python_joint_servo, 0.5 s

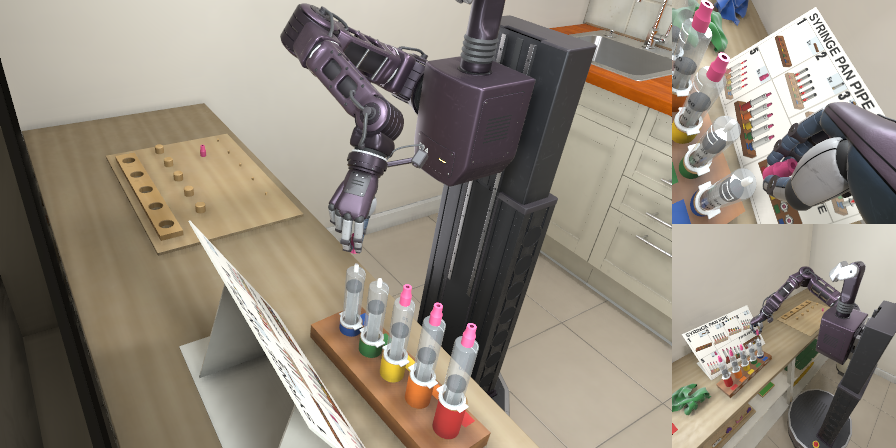R joints 116 1 -104 102 77 -57 74, 430 180 228, 0 0 -100, 81 59 0, 9, tips 13 28 104, 20 48 105, 5 51 106, -9 36 47, -18 35 43. Torso joints 632. Base. Camera 868 779 765, -46 -69 -56, -86 51 6
arm.servo_j([2.033, 0.020, -1.820, 1.784, 1.340, -0.992, 1.297])
arm.gripper.move(0.009)
arm.move_thumb(0.013, 0.028, 0.104)
arm.move_index(0.020, 0.048, 0.105)
arm.move_middle(0.005, 0.051, 0.106)
arm.move_ring(-0.009, 0.036, 0.047)
arm.move_little(-0.018, 0.035, 0.043)
torso.move(0.632)
base.move(0.000, 0.000, 0.000)

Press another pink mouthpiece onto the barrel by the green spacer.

arm.servo_j([2.021, -0.015, -1.792, 1.733, 1.372, -0.974, 1.220])
arm.gripper.move(0.000)
arm.move_thumb(0.013, 0.037, 0.101)
arm.move_index(0.019, 0.044, 0.104)
arm.move_middle(0.005, 0.045, 0.102)
